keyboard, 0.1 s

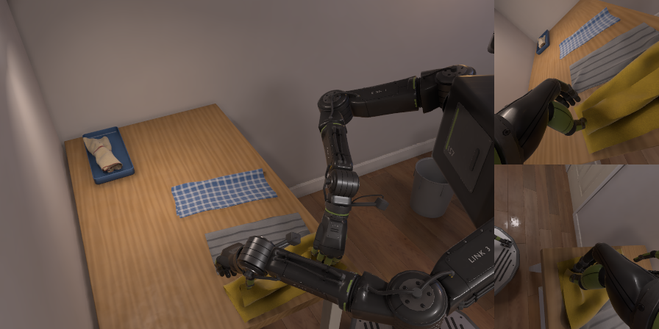R 194 864 712, -3 97 22, -26 21 -94, 0, tips 14 39 125, 19 53 126, 4 52 126, -13 47 121, -28 49 110. L -41 827 632, 0 100 1, 50 0 -87, 36, tips 15 -21 124, 21 -72 125, 4 -72 125, -13 -72 122, -27 -75 110. Base. Camera 1672, -2 60 80, 100 4 0

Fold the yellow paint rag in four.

L> f2
